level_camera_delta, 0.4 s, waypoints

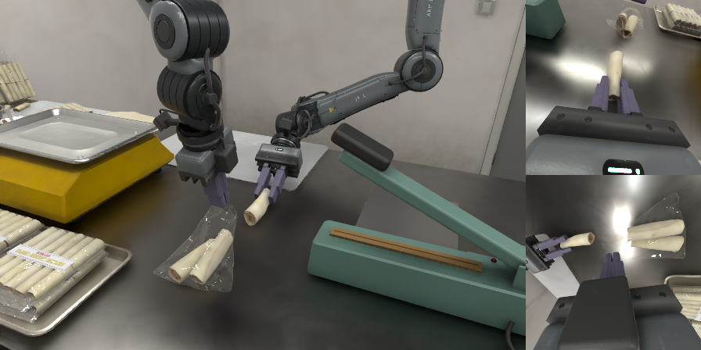R -73 333 602, 13 96 26, -43 29 -86, 2. L 10 407 749, -32 47 -82, -93 0 36, 20. Base. Camera 433, 0 43 90, 100 -1 0

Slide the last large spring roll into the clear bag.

R498500500510506494498 L501465495505512498496 B500500500
